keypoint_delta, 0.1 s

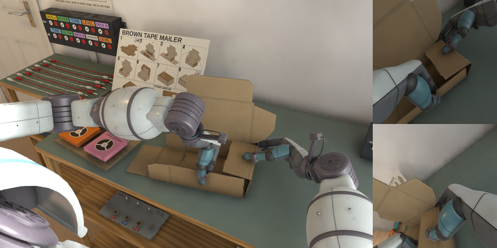R 158 633 707, -93 23 29, 35 32 88, 43, tips 23 15 153, 21 104 155, 9 54 87. L 13 664 643, -12 96 -25, -42 -28 -86, 0, tips 21 -39 152, 26 -57 151, 6 -57 150. Base. Camera 710, -4 59 81, 100 6 0

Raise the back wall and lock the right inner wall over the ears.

R496505503501494502496492494t498500500i500498500m500500497 L502510501498500499498500499t503471490i502511495m500500500 B500500500
